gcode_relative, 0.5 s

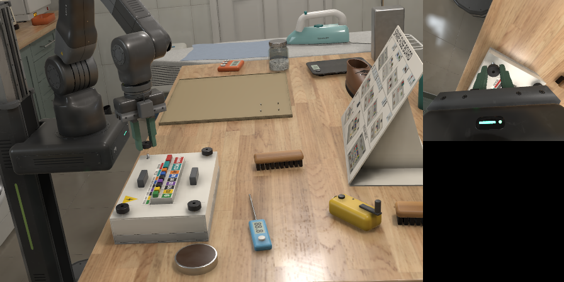R 337 -338 961, 0 0 -100, 83 56 0, 25. Base. Camera 652 -1546 1460, -12 92 -38, 99 9 -10

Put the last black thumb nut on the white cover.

G91 G1 X0.5 Y0.4 Z-21.3 A0.0 B0.0 C0.0 S0.0
